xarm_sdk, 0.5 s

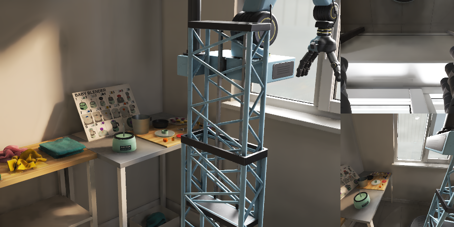R 498 -52 458, 0 0 -100, 1 100 0, 152, tips 0 -92 176, 30 90 178, 0 90 178, -30 90 178. Base. Camera -1203 -963 776, 63 73 -27, 75 -66 0
arm.set_servo_cartesian([497.6, -51.7, 457.7, -179.8, -0.1, 179.5])
arm.set_gripper_position(850)
arm.move_thumb(0.0, -92.4, 176.0)
arm.move_index(30.3, 90.2, 178.2)
arm.move_middle(0.0, 90.2, 178.2)
arm.move_ring(-30.3, 90.2, 178.2)
base.move(0.0, 0.0, 0.0)

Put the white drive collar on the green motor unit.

arm.set_servo_cartesian([497.5, -51.1, 457.8, -179.8, -0.1, 179.5])
base.move(41.4, 6.0, 16.9)
